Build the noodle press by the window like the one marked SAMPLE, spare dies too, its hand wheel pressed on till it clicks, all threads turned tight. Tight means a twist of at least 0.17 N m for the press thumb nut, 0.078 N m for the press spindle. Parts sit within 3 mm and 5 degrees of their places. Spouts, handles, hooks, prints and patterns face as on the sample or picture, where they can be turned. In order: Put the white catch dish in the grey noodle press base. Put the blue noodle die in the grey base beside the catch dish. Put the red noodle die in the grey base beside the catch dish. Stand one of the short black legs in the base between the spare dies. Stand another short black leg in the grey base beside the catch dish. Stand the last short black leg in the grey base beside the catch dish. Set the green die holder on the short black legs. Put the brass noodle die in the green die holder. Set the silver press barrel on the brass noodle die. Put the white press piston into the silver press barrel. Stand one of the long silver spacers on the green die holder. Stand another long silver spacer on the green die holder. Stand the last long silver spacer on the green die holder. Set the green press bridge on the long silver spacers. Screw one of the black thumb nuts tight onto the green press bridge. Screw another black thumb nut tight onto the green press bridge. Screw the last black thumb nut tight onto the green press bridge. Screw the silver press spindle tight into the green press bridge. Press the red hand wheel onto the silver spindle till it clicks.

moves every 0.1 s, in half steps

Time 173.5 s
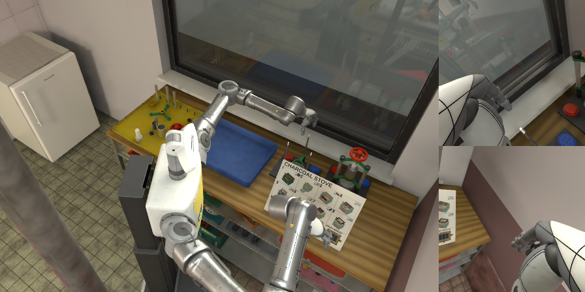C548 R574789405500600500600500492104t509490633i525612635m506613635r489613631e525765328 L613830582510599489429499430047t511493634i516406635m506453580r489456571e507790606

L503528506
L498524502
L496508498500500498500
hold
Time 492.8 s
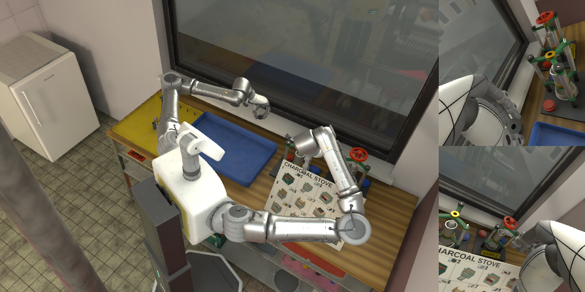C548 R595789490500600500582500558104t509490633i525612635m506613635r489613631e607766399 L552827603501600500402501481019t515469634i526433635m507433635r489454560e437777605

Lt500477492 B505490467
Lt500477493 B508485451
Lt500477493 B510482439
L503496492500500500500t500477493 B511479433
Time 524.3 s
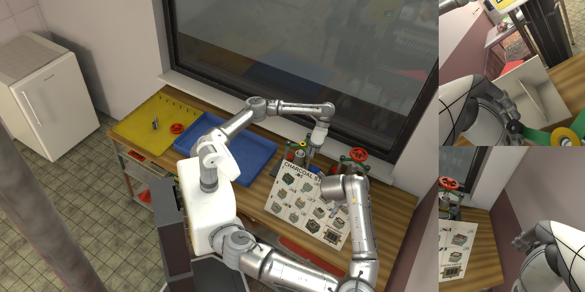C548 R615789433500600500596500527104t509490633i525612635m506613635r489613631e595765343 L613843553500600499544501590022t515469634i526433635m507430635r489455561e542792576

L499496490502528502500t500499499m500498500e533498471
Lt500498499i500499500
L496498496500502500500t500498499i500499499m500498500
Lt500498500i500497500
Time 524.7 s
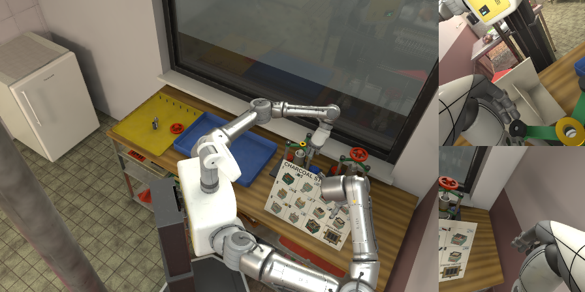C548 R615789432500600500596500527104t509490633i525612635m506613635r489613631e595765343 L614843552500600499555501584026t515473634i525431634m507428635r489456562e545791573

Lt500498499i500498500
L496496496502492500500
L496498498502472500500t501497499
L496498500500448500500t501496499
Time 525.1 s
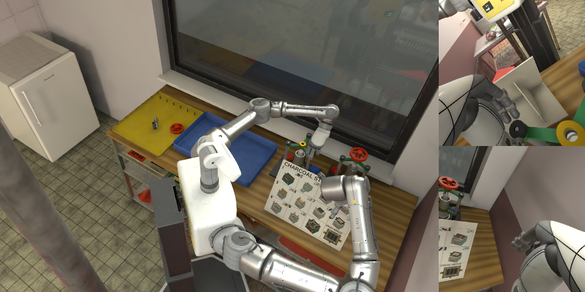C548 R615789432500600500596500527104t509490633i525612635m506613635r489613631e595765343 L614843551500600500547500588029t515474634i525430634m507427635r489456562e543792575

L496498502500420500500t501495499
L496496502500400500500e419498556
L494496501500394498500t501494499
L494496499498392498500
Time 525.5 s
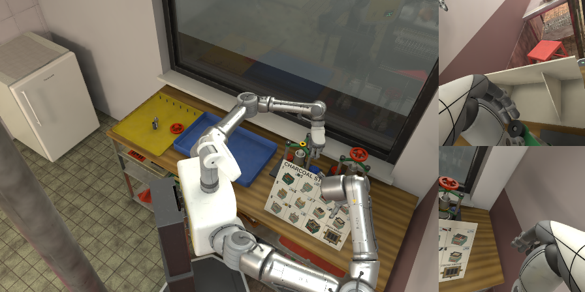C548 R615789433500600500596500527104t509490633i525612635m506613635r489613631e595765343 L614843552499600501484499599027t515472633i525430634m507427635r489456562e527791586

L496498498498392498500t501495500e411478543
L498498498500394498500
L496498498500398498500
Re502502502 L497498494498400498500e458504514
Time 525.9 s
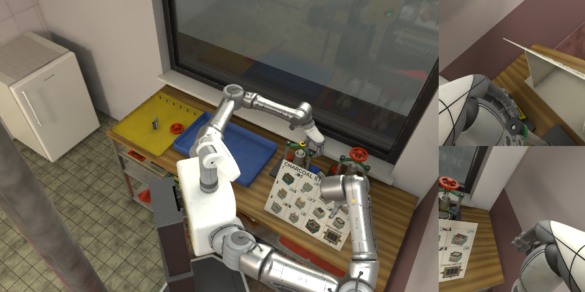C548 R615789433500600500596500527104t509490633i525612635m506613635r489613631e595765343 L613843552498600501420498560025t515469634i526429634m507427635r489456562e511786593

L497498494498398496500e477536506
L498498496500396496500t500499499
L498498498502394498500
L500496498502396498500t500500501i500498501m500499500r500501510
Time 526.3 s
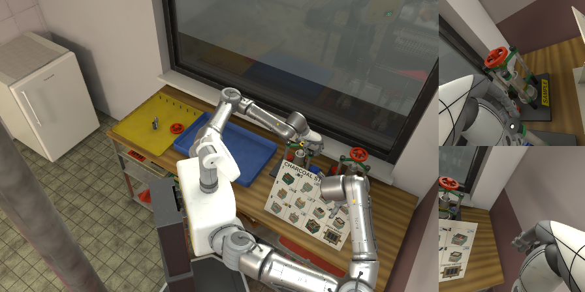C548 R615789433500600500596500527104t509490633i525612635m506613635r489613631e595765343 L613843552498600499401498490024t516468633i526429634m507426635r489456562e510793593

L500496498502414498500t499502501i500497501
L498496498502444498500t500497499i499500500m500502499r500500506
L498498500502492498500t501490497i499505499m500506498r500499498
L498498500502536500500t501488497i499506499m500508498r500500497
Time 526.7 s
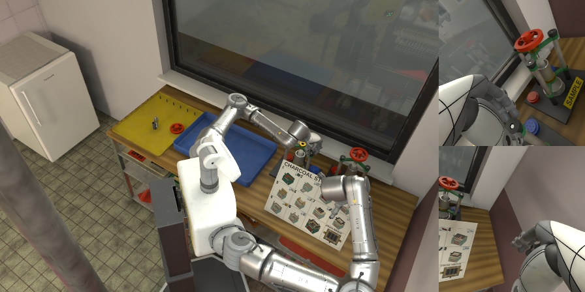C548 R615789432500600500596500527104t509490633i525612635m506613635r489613631e595765343 L613843552500600499412500453022t516466633i525429635m507427634r490456570e516797590

L496498502500574500500t500490498i500505499r500500497
L498498502500596500500t500490498m500506499r500500497
L498498500500604498500t500490497r500500497
L500498500498602498500t500489497m500507498r500500497
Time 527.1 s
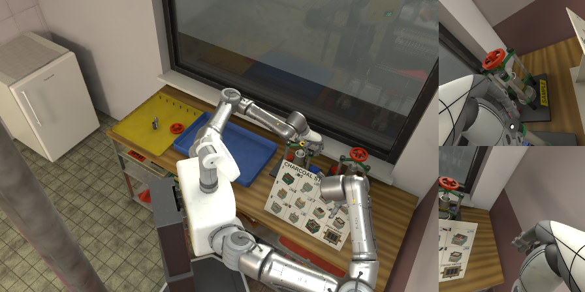C548 R615789433500600500596500527104t509490633i525612635m506613635r489613631e595765343 L613843552499600501401499513020t516466633i525430635m507428635r490456566e508791594

L502498500498600500500t501489497i499504499r500499497
L502498500498598500500t501488496r500499497
L502498498498600500500t501488497
L502496496498604500500t501488497r500499498
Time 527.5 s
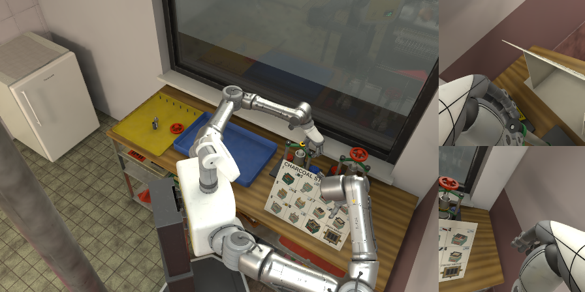C548 R615789432500600500596500527104t509490633i525612635m506613635r489613631e595765343 L613843552499600501434499575020t516467633i525431634m507429635r490455562e514788592

L503496494498608500500t501488497m500505499
L503498492498610500500t501487497r499499499
L503498492498610500500t501487497i500502500r499499499
L501496490500608500500t501489497m500504499e606500431
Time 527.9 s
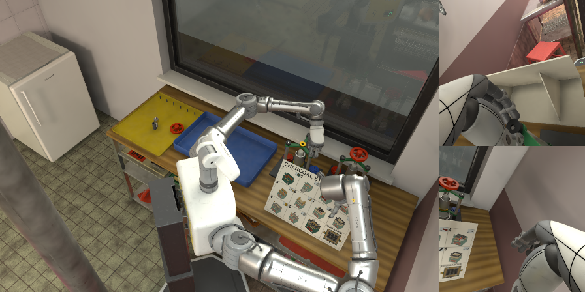C548 R615789433500600500596500527104t509490633i525612635m506613635r489613631e595765343 L613843553501600500506500600020t516467634i525431634m507429635r489454560e532793583

L501496488500590502500t500495499i500501500m500501500
L501496488502568502500t500499500i500499500m500499500r501501501e568488447
L499498490502542502500t500499500e546490463
Lt500499499i500498500m500498500
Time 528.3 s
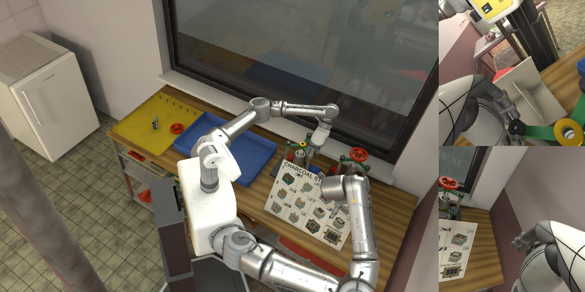C548 R615789432500600500596500527104t509490633i525612635m506613635r489613631e595765343 L614843552500600499553500585025t515471635i525431635m507429635r489455561e544791574

L494498495m500498500
Lt500499499i500498500m500497500
Lt500498499i500499500m500499500
L498498496500482500500t501497499
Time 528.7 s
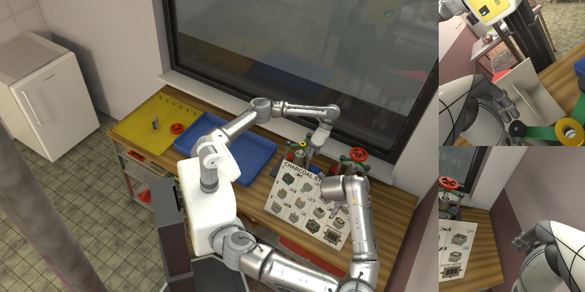C548 R615789432500600500596500527104t509490633i525612635m506613635r489613631e595765343 L614843552500600500555501584029t515473634i525429635m507426635r490455561e545790573

L498498498500458500500t501496499
L496498500500430500500
L494498499500406500500t501495500e426498554
L494498501500390500500
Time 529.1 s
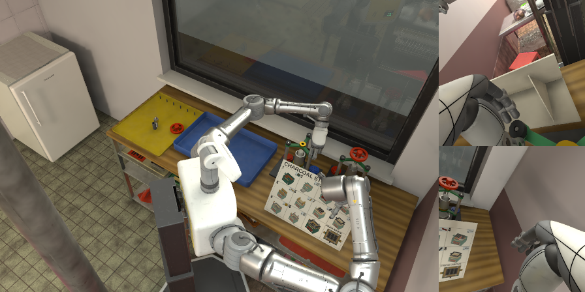C548 R615789432500600500596500527104t509490633i525612635m506613635r489613631e595765343 L614843551499600501511499599029t515474634i525429635m507427635r490455561e534790581

L494498501500388498500t501493499
L494498499498390498500e406480546
Re506510505 L496498498498392498500t501495499
L496498496500394498500
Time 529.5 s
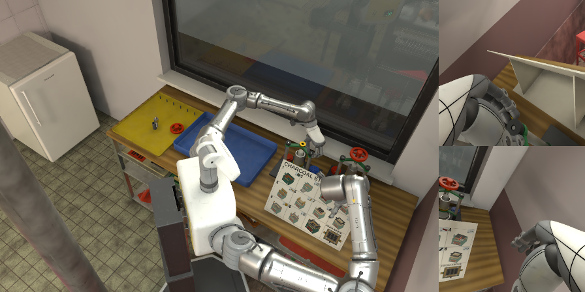C548 R615789433500600500596500527104t509490633i525612635m506613635r489613631e595766343 L613843552498600501436498577025t515470634i525429635m507427635r490455561e515785592

L497500494500400498500
Re502502504 L497498494498400496500e471526509
L498498496500396496500
L498498498500390496500t500499500
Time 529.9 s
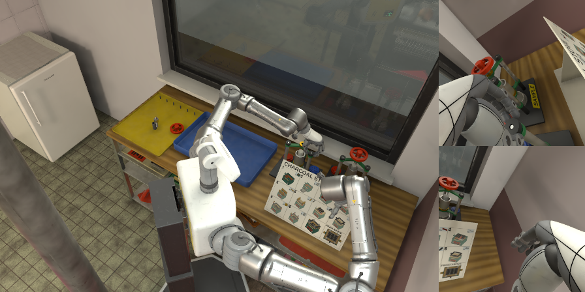C548 R615789432500600500596500527104t509490633i525612635m506613635r489613631e596766343 L613844552498600500401498514024t516468633i525429635m507426635r490455561e508788594

L500496498502388498500t500502500i500501500
L500498498502386498500
L498498498502386500500t500502500e585536461
L496498498502398500500t500499501i500498501m499500500r500502510e587518457
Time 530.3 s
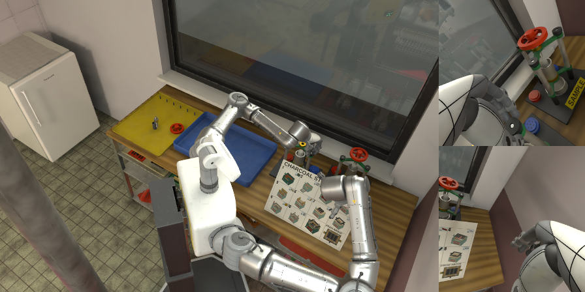C548 R615789432500600500596500527104t509490633i525612635m506613635r489613631e596766343 L613844551500600498422498438026t515469633i526429635m507426635r490455561e520796589

L496496500504420500500t500498501
L496496500504446500500t500497501
L496498500504474502500t501496500
L496498500502492502500t501495500m501500500
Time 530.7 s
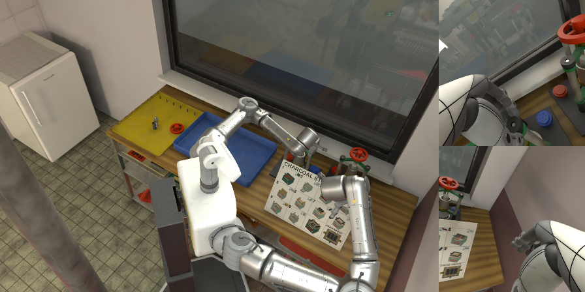C548 R615789432500600500596500527104t509490633i525612635m506613635r489613631e596766343 L613843552500600499454499411024t516467634i526426636m506426635r490457571e530798583

Lt500493498i499506499m500503499
L498498500t501485494i499511497m500508497r500500497
Lt502482493i499513497m500510497
L498498500500502500500t502479492i498514496m500510497r500500497
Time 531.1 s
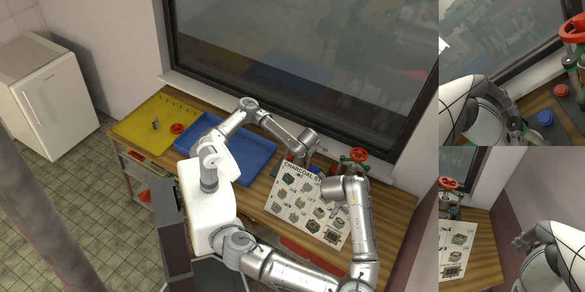C548 R615789432500600500596500527104t509490633i525612635m506613635r489613631e596766343 L613843552499600499454499411019t516464633i526428636m507428635r490457568e530798583

L498498500500522500500t502479492i498513496r500500497
L498498500500542500500t502479492i498512496r500500497
L496496500500554498500t502479492m500508497r500500497
L498496500500556498500t502479492r500499497
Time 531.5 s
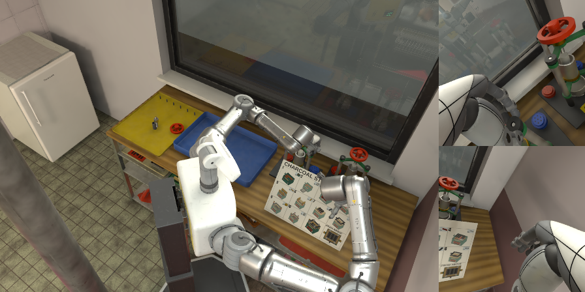C548 R615789432500600500596500527104t509490633i525612635m506613635r489613631e596766343 L613844552499600500430500429019t516464633i526429635m507428635r490457565e524797587

L498498498500558498500t502478492m500509497r500499497e455482523
L500498498498556500500t502478492r500499497
L500496498498556500500t502476490i498513496m500510496
L500496498498556498500t502479492i498511497m500508497r499499498
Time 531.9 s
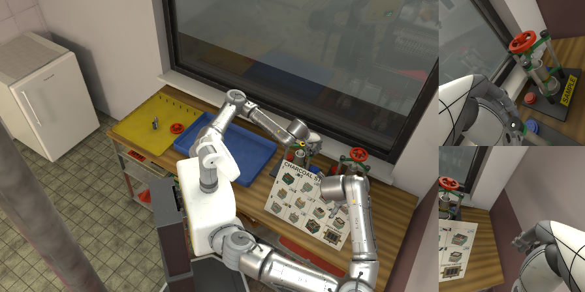C548 R615789433500600500596500527104t509490633i525612635m506613635r489613631e596766343 L613844552499600500407499464019t516464634i526429635m507429634r490455561e515793591

L500496496498556498500t502476490i498513496m500509496r499498499
L500496496498556500500t503472489i498514496m500511496
L500496496498556500500t503469487i498515495m500512495
L501496494500556498500t503469486
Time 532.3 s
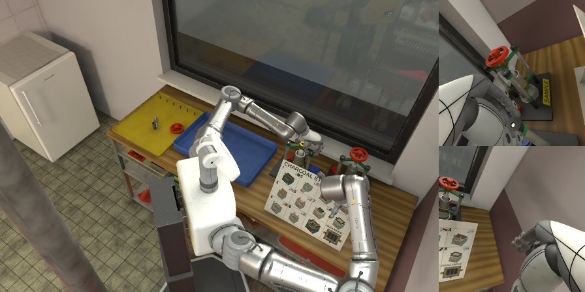C548 R615789433500600500596500527104t509490633i525612635m506613635r489613631e596766343 L613844552499600500400499504018t516464634i526430635m507429634r489454560e509789594

L501496494500556498500t503469486e498476502
L501496494498558500500t503469486
L503496492498558502500t503469487
L503496492498556500500t503469487
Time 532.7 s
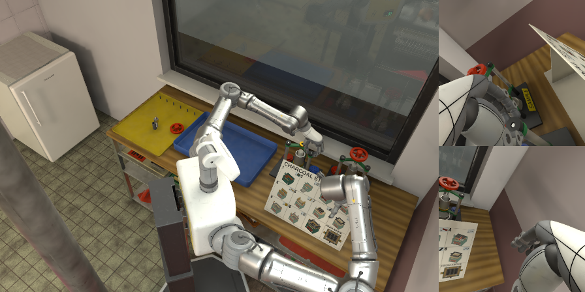C548 R615789433500600500596500527104t509490633i525612635m506613635r489613631e596766343 L613844553499600500410499544018t516465634i526431635m507430634r489454560e508784594

L501496492500556500500t503469487
L501496490500556500500t503468486m499511496
L501496490500558502500t503468486
L501496490498558502500t503469487
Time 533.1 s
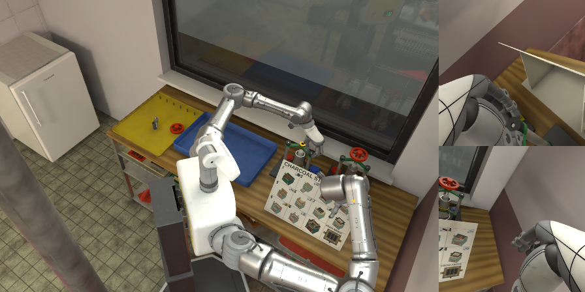C548 R615789433500600500596500527104t509490633i525612635m506613635r489613631e596766343 L613844553500600501435499576018t516465634i526430635m506430634r489454560e513784592

L501496488498558500500t503469487
L499496488498558500500t503469487m500510496
L499496488500558502500t503469487
L499496488500558502500t503468486
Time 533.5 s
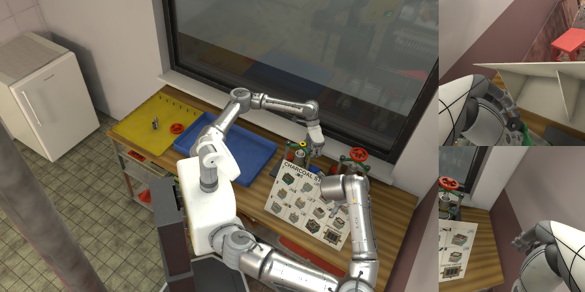C548 R615789433500600500596500527104t509490633i525612635m506613635r489613631e596766343 L614844553501600500471500596018t516465634i526431635m506430634r489454560e522788589

L500496486500558502500t503468486e564508467
L500496486500558502500t503468486
L498496486500558502500t503468486
L498496486500558502500t503468486i497513496
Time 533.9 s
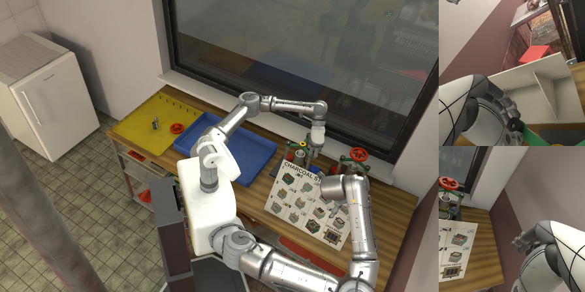C548 R615789433500600500596500527104t509490633i525612635m506613635r489613631e596766343 L614844553501600500512500599018t516466634i526431635m506431634r489454560e532790583

L498496486500558504500t503468486
L498496486500556504500t503468486
L496496485500538502500t503468486
Lt503468486m500508496
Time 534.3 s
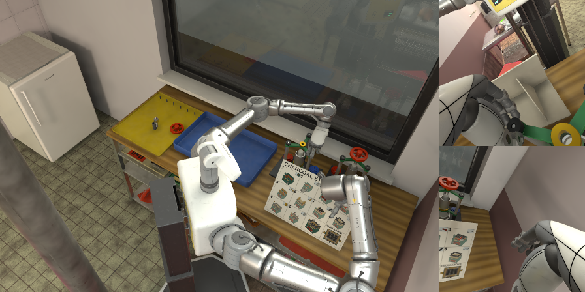C548 R615789433500600500596500527104t509490633i525612635m506613635r489613631e596766343 L614844553501600499542500591019t516466634i525431635m506431634r489454560e541791576

Lt503467486m500508497
Lt503467486
L496496496500500500500t503467486
Lt503467486
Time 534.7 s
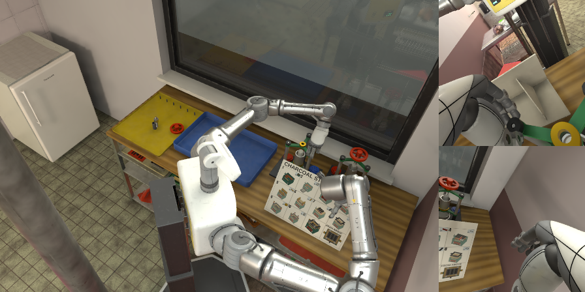C548 R615789433500600500596500527104t509490633i525612635m506613635r489613631e596766343 L614844553501600499542500591018t516465634i526430635m506430634r489454560e541791576

Lt503467485m500509496
Lt503467486
L498498498500500500500t503467486i498514495
Lt503467486
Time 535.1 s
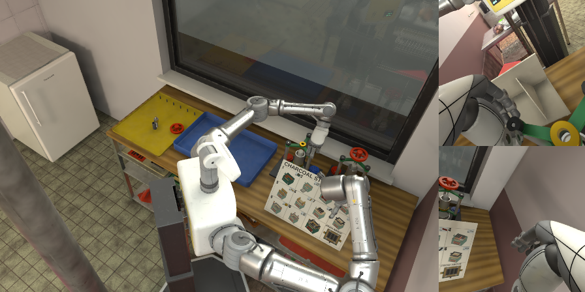C548 R615789433500600500596500527104t509490633i525612635m506613635r489613631e596766343 L614844553502600499542500591018t516464633i526429635m506429634r489454560e541791576

Lt503469487
Lt503469487i497516495m500511496
Lt503469487
L498498498500500500500t503469487
Lt503469486
Lt502470486m500512495
Lt502470487
L496498496t501481493i498510497m500507497
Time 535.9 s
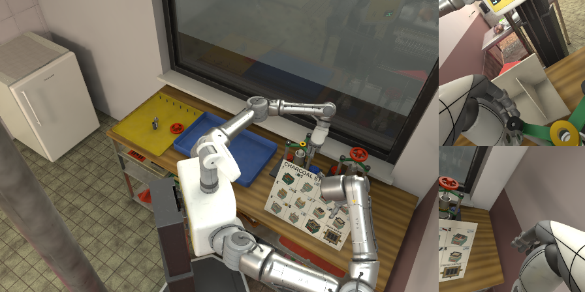C548 R615789432500600500596500527104t509490633i525612635m506613635r489613631e596766343 L614844553502600499542500591018t516464633i526429635m507429635r489454560e541791576

L495496487502502502500t500497499i500502500m500501500
L494496483502502504500t500501500i500499500m500499500
hold
L495496489500502502500i500497500m500498500
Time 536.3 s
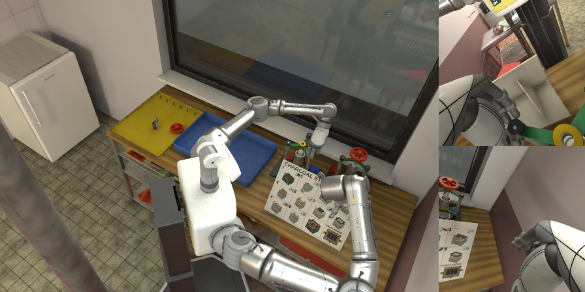C548 R615789433500600500596500527104t509490633i525612635m506613635r489613631e596766343 L614843552500600500543500590026t515470635i526428635m507428635r489454560e542791576

Lt501496499m500498500
Lt500498499i500496500m500496500
Lt500501499i500496500m500496501r500502504
Lt500502499i500498500r501503507
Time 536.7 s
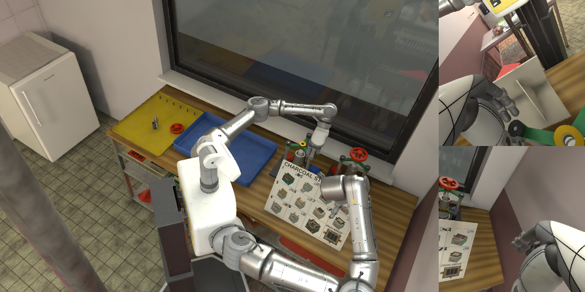C548 R615789433500600500596500527104t509490633i525612635m506613635r489613631e596766343 L614843552500600500543500590033t515473634i526424635m507424635r489455563e542791576

Lm500500501r501503507
Lt500501499i500501500m500501500r500501506
Lr500500504
Lt500499500
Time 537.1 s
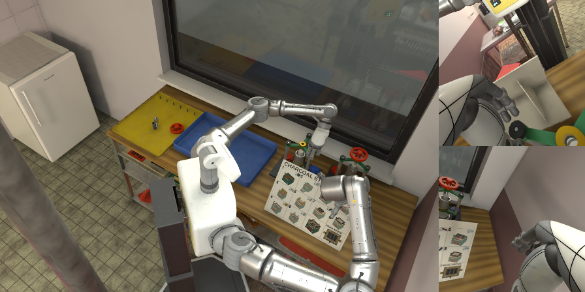C548 R615789432500600500596500527104t509490633i525612635m506613635r489613631e596766343 L614843551499600500544501590034t514475633i526425635m507424635r489457570e542791576

L496498500
Lr500500501
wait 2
L496498500500480500500i500501500m500501500
L496498500500456500500t500493499i499504499m500504499r500500499
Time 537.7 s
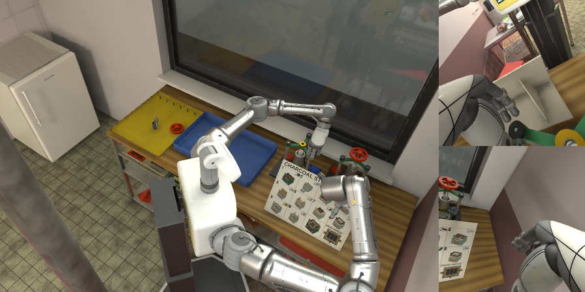C548 R615789432500600500596500527104t509490633i525612635m506613635r489613631e596766343 L614843551499600500535500594033t514475634i526425635m507425635r489457571e541791577

L496498500500430500500t501486497i499507498m500507497r500500497
L496498500500412498500t501483496i499508498m500508497r500500497e428496548
L496498500500402498500t501486497i500504499m500504499r500500497
L494498497498400498500t499503501i501494502m500494503r500500503
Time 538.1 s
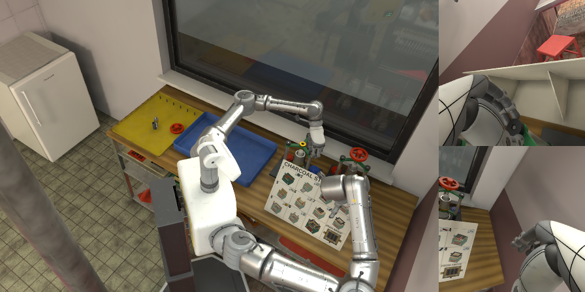C548 R615789433500600500596500527104t509490633i525612635m506613635r489613631e596766343 L614844552499600501481499598021t515470633i525432634m507432633r489457568e526790586

L494496495498400498500i501493502m500493503r500500503e421474538
L496498496500400498500t499505501m500493502
L498498498500402498500t500502500m500498500
L498498498498406498500t500498500i500502500m500502500
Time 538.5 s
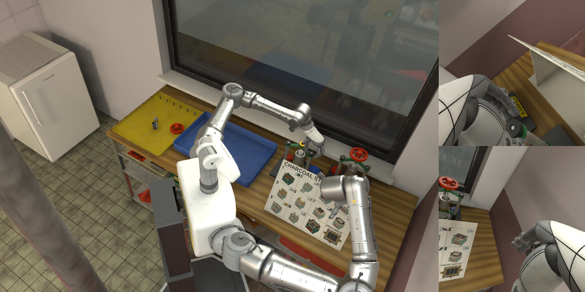C548 R615789432500600500596500527104t509490633i525612635m506613635r489613631e596767343 L613844552498600501416498555033t515474634i526425636m507424636r489457571e512784593

L496496496498422496500t501493500i500506500m500507500
L496498496498440496500t502490500i500506500m500510500
L498498498500466498500t501496500i500506500m500506500
L498498498500488498500t500501500i500506500m500501499
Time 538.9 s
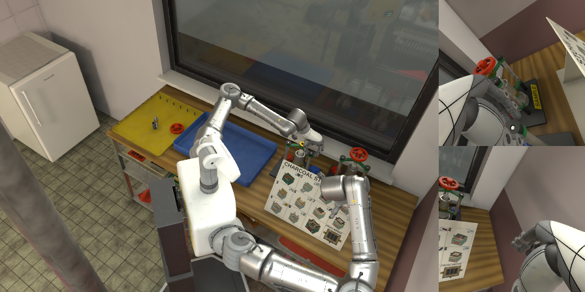C548 R615789432500600500596500527104t509490633i525612635m506613635r489613631e596767343 L613843552500600500402500521022t515469635i526432636m507429637r489457571e508785594

Lt501490497i499505498m499508496r500500499
Lt503476492i498509496m499514494r500500497
L498498500500502500500t503472490i498510496m499516494
L498498500500520500500t502476492i498508497m500514495r500500497
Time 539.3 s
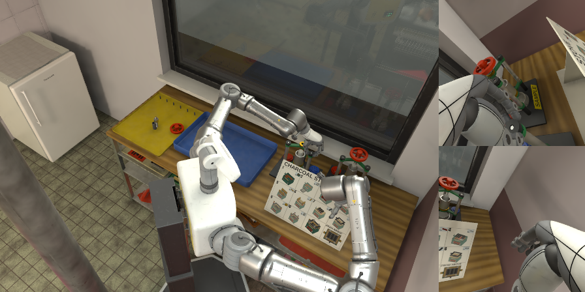C548 R615789432500600500596500527104t509490633i525612635m506613635r489613631e596767343 L613844552500600499403500523018t516467634i526434635m507430636r489457568e508785594

L498498500500540500500t502476491i498509497m500515494r500500497
L498498500500552500500t503473489i498511496m499516493r500500497
L500498500500554500500t503470488i498513496m499518492r500500497
L500498500500554500500t503468487i498513495m499519492r500499497
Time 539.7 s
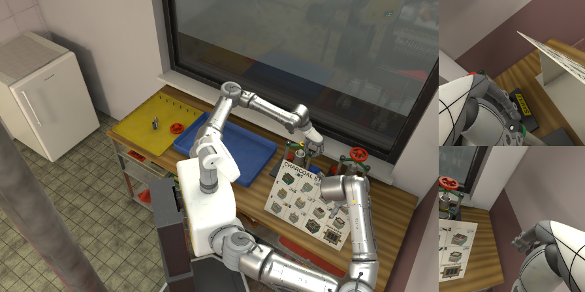C548 R615789432500600500596500527104t509490633i525612635m506613635r489613631e596767343 L613844552500600500417500556018t516466634i525435635m507430636r489457564e509783594

L502498498500554500500t503468487r500499497
L502498498500556500500t503468486m499518492
L502498498500556500500t503468487r500499498
L502496496500556500500t503468486i498511496
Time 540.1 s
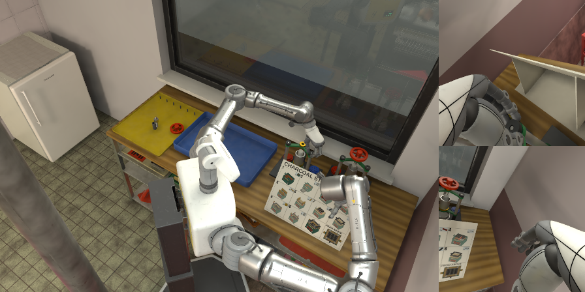C548 R615789433500600500596500527104t509490633i525612635m506613635r489613631e596767343 L613844552500600500445500584017t516467634i525435634m507431636r489455561e515785592

L502496496500556500500t503468486r500499499
L503496494498556500500t503468486r500498499
L503496494498554500500t503468487e557508472
L503496492500554500500t503468487
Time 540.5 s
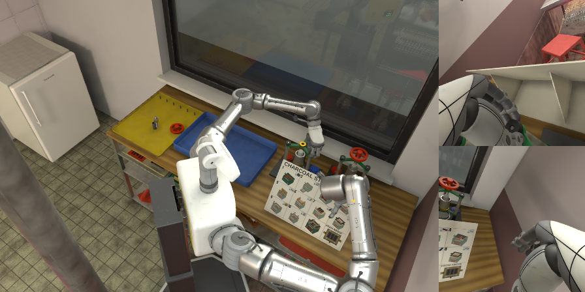C548 R615789433500600500596500527104t509490633i525612635m506613635r489613631e596767343 L613844552500600499481501598017t516467634i525435634m506431635r489453560e524788587

L503496492500556500500t502468487
L503496492500556500500t502467487
L503496490500554500500t502467487
L503496490500542500500t502467487
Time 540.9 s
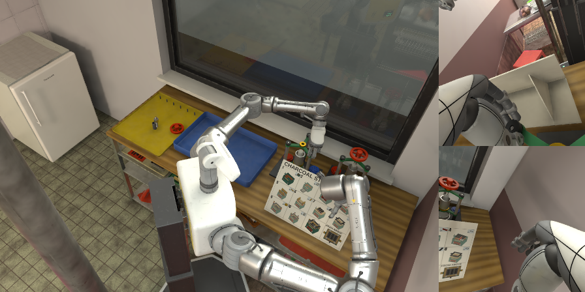C548 R615789433500600500596500527104t509490633i525612635m506613635r489613631e596766343 L613844553500600499515501599017t516467634i525435634m506431635r489453560e534790581

L503496488500530500500t502467487
L503496488500522500500t502467487
L503496488500520500500t502467486
L503496488500520500500t502467486m500516493
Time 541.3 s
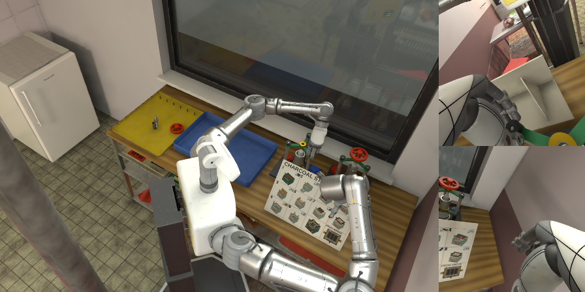C548 R615789433500600500596500527104t509490633i525612635m506613635r489613631e596766343 L613844553499600500533501594018t516467634i525435634m506431635r489453560e539790578

L503496488500520498500t502467486
L502496486500514498500t502467487
Lt502467486
Lt502467486
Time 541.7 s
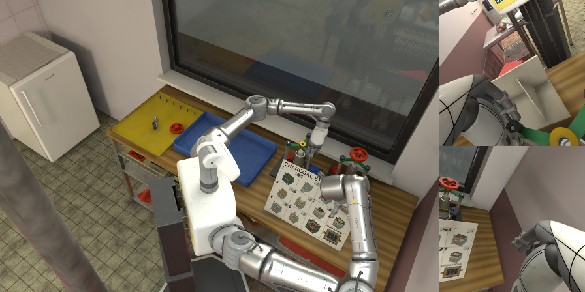C548 R615789433500600500596500527104t509490633i525612635m506613635r489613631e596766343 L613844553500600500539500592018t516467634i525435634m507431635r489453560e541790577

L498496496500500500500t502467486
Lt502467486
Lt502467486
Lt501468486
Lt501468486m499517492
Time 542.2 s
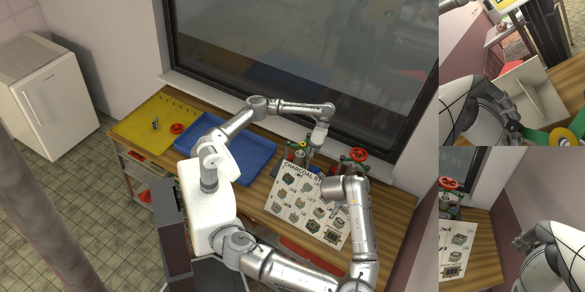C548 R615789433500600500596500527104t509490633i525612635m506613635r489613631e596766343 L613844553500600500539500592017t516467634i525435634m507431636r489453560e540790577

Lt501468486
L499496492500512500500t501468486
L499496492500528500500t501468486
L499496492500528500500t501468487
